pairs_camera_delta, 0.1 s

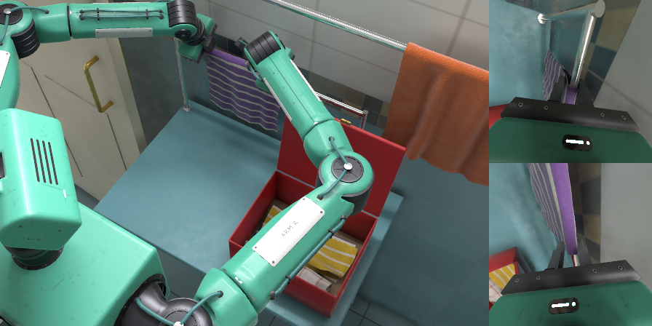R 98 -205 1405, 25 19 95, 45 -89 6, 26. L -94 -297 1478, 26 20 95, 44 -89 7, 26. Base. Camera 1328, -1 -57 -82

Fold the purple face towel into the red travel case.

R: position x=-3 y=+0 z=-5 rotation rx=-0.2 ry=-0.1 rz=-0.1 grip=-1 | L: position x=-2 y=+1 z=-5 rotation rx=-0.1 ry=-0.1 rz=+0.1 grip=-1 | base forward=+0 left=+0 turn_left=+0.0
